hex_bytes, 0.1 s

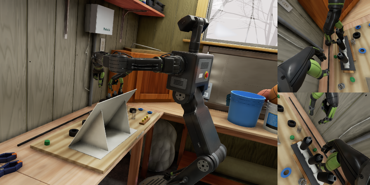R -123 382 1579, 0 100 -1, -99 0 -13, 41, tips 15 19 125, 24 74 126, 6 75 125, -10 40 66, -21 40 59. L -221 333 1453, 0 100 0, 9 0 -100, 35, tips 15 -22 124, 23 -71 125, 7 -72 125, -9 -40 66, -22 -39 60. Base. Camera 584, 3 24 97, 99 -12 0

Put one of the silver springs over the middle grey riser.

88E72B7F97FA7FD839914800800800800800800800800800800800800800800800800800800800800800A21800800800800800800800800800800800800800800800800800800
